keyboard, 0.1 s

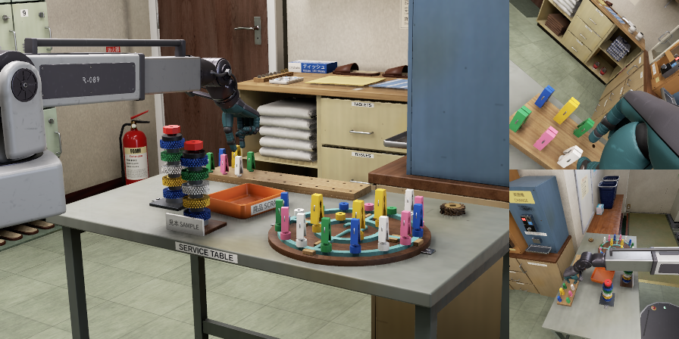R -56 440 2053, 0 100 0, 56 0 83, 7, tips 15 29 122, 15 66 123, 6 36 86, -8 32 78, -18 33 71. Base. Camera 542, -1 24 97, 100 3 0

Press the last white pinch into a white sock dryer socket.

-
